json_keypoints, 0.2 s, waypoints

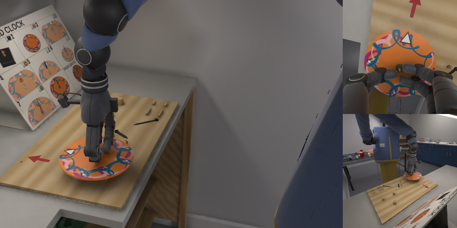R 597 234 64, -1 0 -100, 60 -80 -1, 6, tips 0 -17 159, 15 14 160, -15 9 159. Base. Camera -61 734 631, 57 -66 -49, -75 -67 3
{"arm": {"points": [598.0, 233.7, 184.5, 589.4, 244.2, 64.5, 605.1, 223.5, 64.4], "thumb": [0.0, -16.9, 158.9], "index": [15.2, 14.5, 160.4], "middle": [-15.2, 8.7, 158.7]}, "base": [0.0, 0.0, 0.000]}

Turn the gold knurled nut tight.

{"arm": {"points": [595.0, 239.3, 184.5, 596.1, 249.5, 64.5, 592.7, 229.8, 64.5], "thumb": [0.0, -10.8, 155.9], "index": [15.2, 8.4, 157.4], "middle": [-15.2, 8.5, 158.4]}}
